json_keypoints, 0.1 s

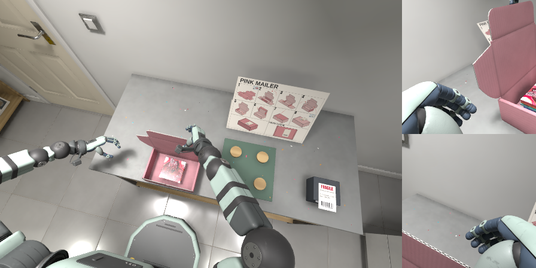R 564 -78 1105, -1 57 -82, 100 0 -1, 74, tips 13 -8 104, 17 79 106, 3 77 105, -11 77 102. L 477 243 966, -8 -61 -79, -93 33 -16, 40, tips 13 -12 105, 17 -64 106, 4 -65 106, -11 -65 102. Base. Camera 301 -204 1819, 38 10 -92, 24 -97 0
{"right": {"points": [565.7, -146.4, 1203.2, 517.2, -78.3, 1105.2, 611.0, -77.9, 1104.0], "thumb": [12.7, -8.2, 104.0], "index": [17.5, 79.0, 105.5], "middle": [3.2, 77.3, 105.5], "ring": [-10.7, 77.1, 102.1]}, "left": {"points": [486.1, 316.1, 1061.1, 449.2, 252.9, 961.4, 504.8, 233.5, 970.9], "thumb": [12.5, -12.2, 104.9], "index": [17.2, -63.9, 105.5], "middle": [3.8, -65.0, 105.7], "ring": [-10.6, -64.5, 102.0]}, "base": [0.0, 0.0, 0.000]}

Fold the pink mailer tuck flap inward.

{"right": {"points": [566.4, -125.7, 1174.4, 527.9, -57.0, 1076.2, 603.5, -57.1, 1075.7], "thumb": [12.7, 1.4, 104.4], "index": [17.5, 69.3, 105.5], "middle": [3.2, 66.2, 105.4], "ring": [-10.7, 66.2, 102.1]}, "left": {"points": [495.4, 315.5, 1065.7, 464.8, 240.8, 972.6, 519.0, 230.4, 979.8], "thumb": [12.5, -15.3, 104.9], "index": [17.2, -62.5, 105.4], "middle": [3.8, -63.6, 105.2]}, "base": [-0.1, 0.0, 0.000]}
